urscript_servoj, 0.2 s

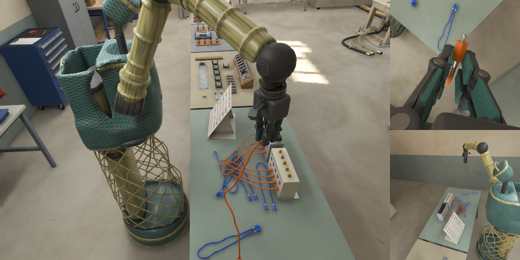R joints 157 4 -57 91 21 -73 -83, 543 -689 661, 6 3 -100, 37 -93 0, 14. Torso joints 830. Base. Camera 307 -1196 1141, 4 76 -65, 99 -10 -5
servoj([2.7472, 0.0705, -0.9931, 1.5939, 0.3736, -1.2722, -1.4533])
rq_move(222)
set_torso([0.830])
set_base([0.000, 0.000, 0.0000])

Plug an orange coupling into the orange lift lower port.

servoj([2.7297, -0.0419, -1.0042, 1.7151, 0.4568, -1.2368, -1.3197])
rq_move(255)
set_base([0.000, 0.000, -0.0003])
